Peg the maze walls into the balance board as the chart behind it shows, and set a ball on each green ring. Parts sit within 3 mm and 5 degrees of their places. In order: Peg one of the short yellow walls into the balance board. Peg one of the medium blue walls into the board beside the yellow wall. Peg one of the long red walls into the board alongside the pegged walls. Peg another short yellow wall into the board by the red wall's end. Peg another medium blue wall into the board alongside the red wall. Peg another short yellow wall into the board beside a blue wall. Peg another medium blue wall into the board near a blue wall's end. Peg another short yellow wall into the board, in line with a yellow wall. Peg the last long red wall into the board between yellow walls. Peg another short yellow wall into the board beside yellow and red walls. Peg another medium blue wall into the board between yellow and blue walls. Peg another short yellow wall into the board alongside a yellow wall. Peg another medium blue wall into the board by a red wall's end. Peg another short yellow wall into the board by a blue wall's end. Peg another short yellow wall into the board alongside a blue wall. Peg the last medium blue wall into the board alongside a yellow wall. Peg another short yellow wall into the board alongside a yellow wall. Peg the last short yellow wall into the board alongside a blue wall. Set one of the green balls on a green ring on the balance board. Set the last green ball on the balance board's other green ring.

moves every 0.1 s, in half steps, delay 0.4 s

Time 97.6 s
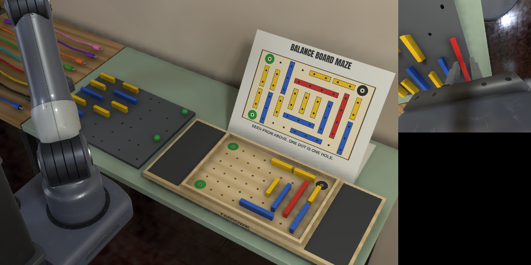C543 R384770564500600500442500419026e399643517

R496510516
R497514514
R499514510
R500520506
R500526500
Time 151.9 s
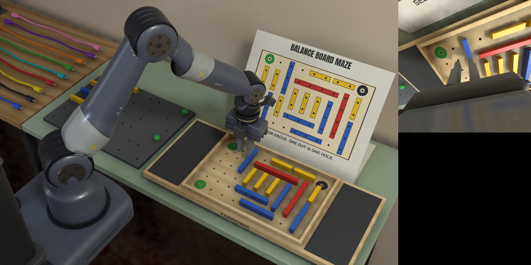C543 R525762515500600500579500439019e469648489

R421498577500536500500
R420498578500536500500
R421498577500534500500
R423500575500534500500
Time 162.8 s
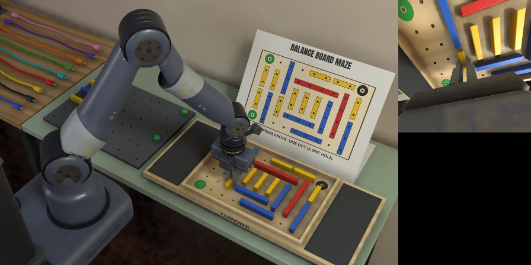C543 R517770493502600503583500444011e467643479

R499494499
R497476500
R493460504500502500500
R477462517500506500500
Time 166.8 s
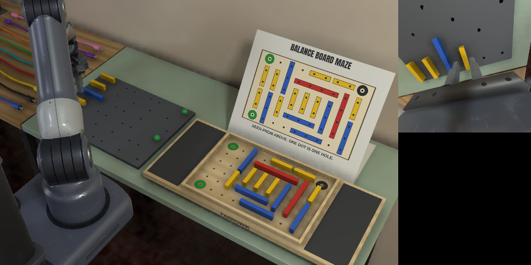C543 R390770594500600499442500418026e402656532

hold
R503498497
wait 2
R500500497
R500514497
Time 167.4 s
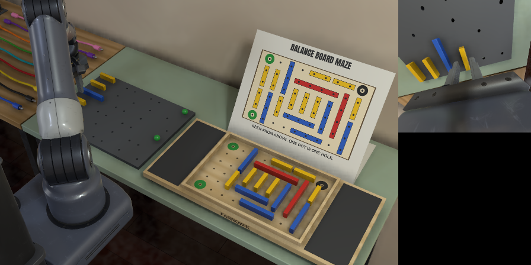C543 R390769594500600500442500418026e402655531

R497528497
R497532497
R500524497
R503512497
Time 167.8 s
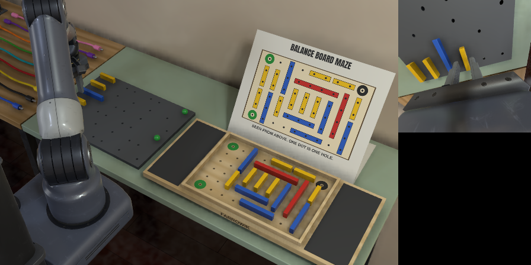C543 R390769594500600500442500418026e402655531

hold
hold
R500498497500502500474
hold
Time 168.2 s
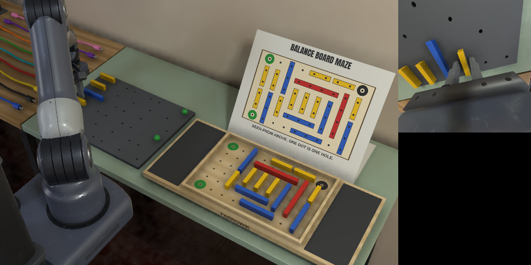C543 R390776593500600500443500418026e401658534

hold
R500498500
hold
hold
R501496499
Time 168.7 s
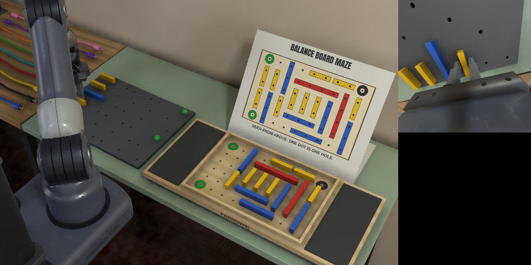C543 R390776593500600499442500419016e401659534

R501480499
R503462497501498501500
R508450491501492501500
R518444487500486500500
R539442474500480500500
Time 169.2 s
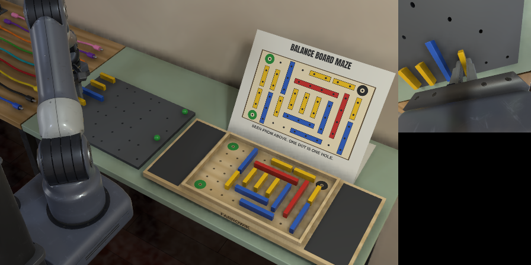C543 R390776594500600499442500419011e401659534

R562452460500474500500
R579470449500472500500
R587486443500470500500
R592494442499470499500
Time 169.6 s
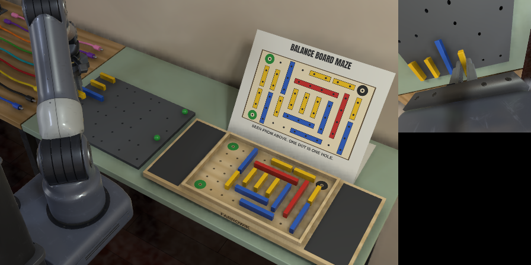C543 R392766592500600500447500415011e403653529

R592498442499470499500
R592498442500470500500
R593498440500470500500
R592498442500472500500
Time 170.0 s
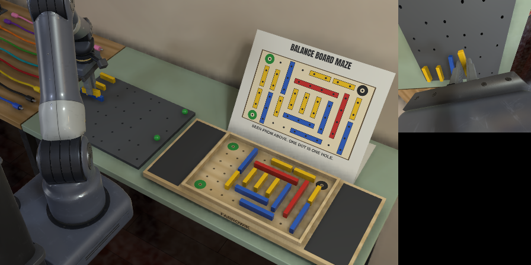C543 R406760584500600500463500407011e412644520

R589500442500472500500
R592498442500470500500
R592498442499470499500
R590498443499470499500
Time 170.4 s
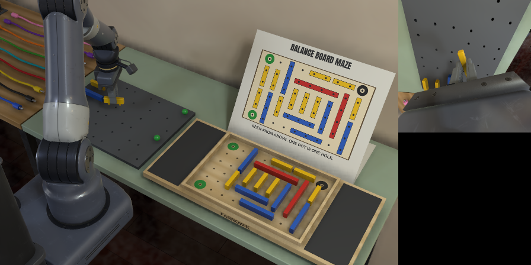C543 R429759570500600501488500401011e421639512

R592500442500470500500
R592500442500470500500
R593498440499470499500
R590498443499470499500
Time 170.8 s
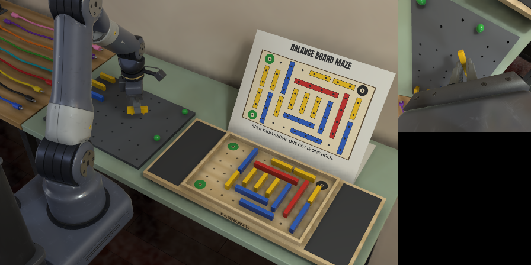C543 R448759557500600500510500400011e430636506

R593498443500470500500
R590500443500470500500
R589500444500470500500
R590500443499470499500
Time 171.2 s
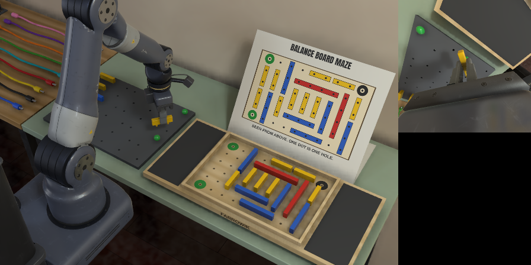C543 R469759544500600500532500405011e438636500

R590498443499470499500
R592498444501470499500
R589500444500470500500
R578502450500470500500
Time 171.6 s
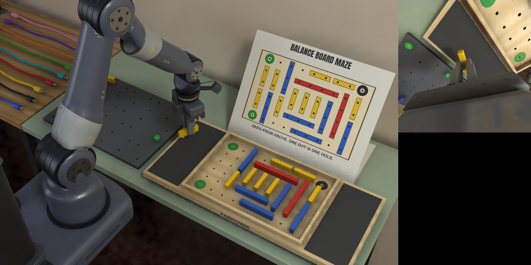C543 R489759532499600500553501415011e448637495

R561506461500472500500
R544510473499476499500
R528510483500482497500
R511506491
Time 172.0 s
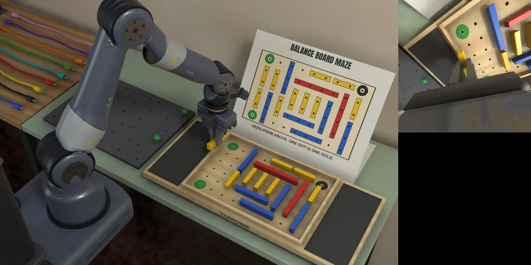C543 R509759519499600500571501429011e458640490

R503502497500498500500
hold
hold
hold
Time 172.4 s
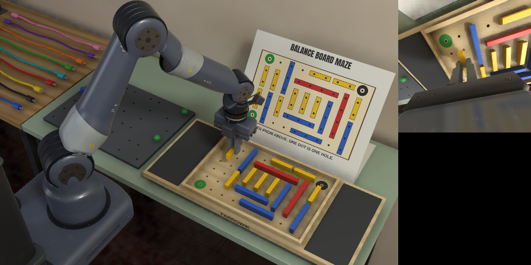C543 R519761513500600500582500443011e464644488

hold
R497498500
hold
R499500501
R499500501
hold
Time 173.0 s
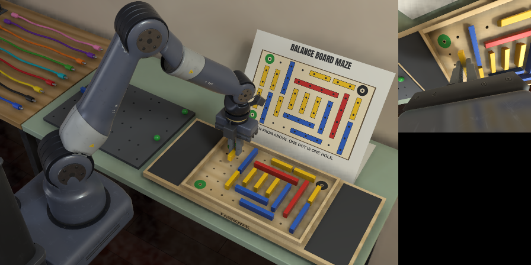C543 R520761512500600500583500444011e465644488

R499498499
R499506499
R499520499
R500530500
R499528499
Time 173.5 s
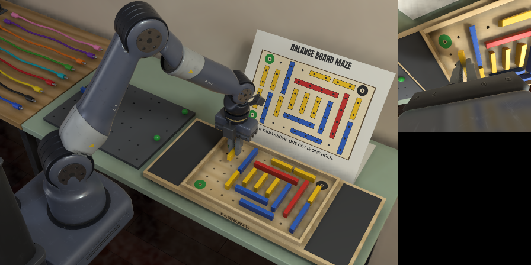C543 R520762513500600500583500444011e465644488

R497522500
R497520500
R499516499
hold
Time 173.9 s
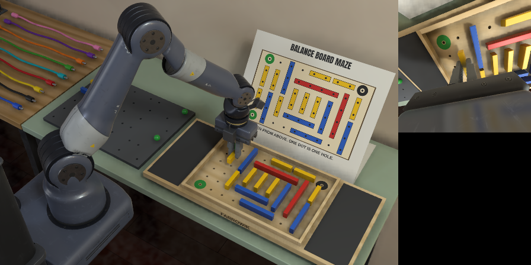C543 R520765513500600500583500444011e467646489

hold
R499502499500500500510
R499502499500500500508
hold
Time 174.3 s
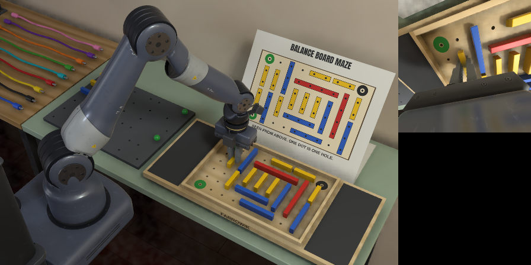C543 R520770513500600500583500444011e469648490

hold
R499494499
R499476499
R496458501
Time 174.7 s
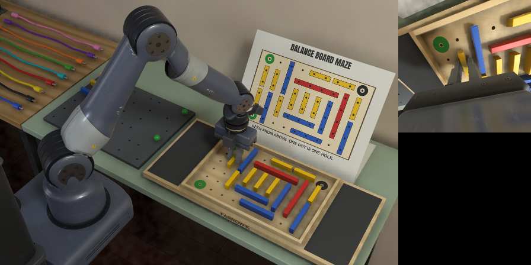C543 R520770513500600500583500444017e469648490

R479458516500506500500
R458472531500514500507
R438486546500524500500
R424494554500530500500
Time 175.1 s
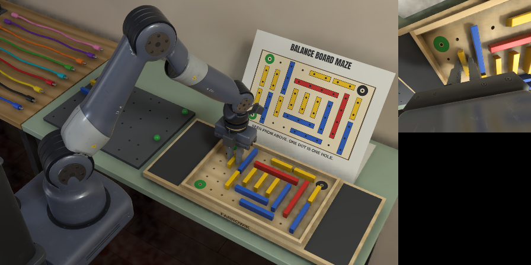C543 R520768513500600500583500444019e468647489

R415498560500532500500
R414498561500530500500
R414500564500530500500
R413500566500532500500
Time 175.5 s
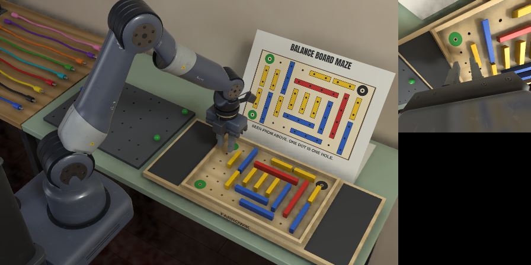C543 R511762519500600500576500435026e461642491

R413500563500532500500
R411498564501532501500
R413498563501532501500
R411498564500532500500
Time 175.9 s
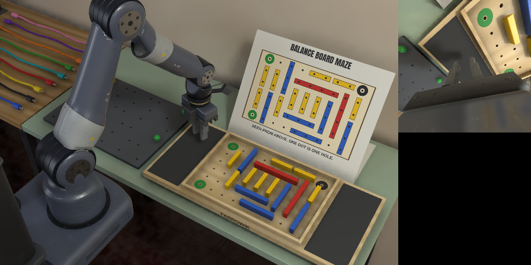C543 R492762533501600500559499419026e451639497

R410500566500532500500
R413500566501532501500
R413500566503534500500
R414500564500532500500
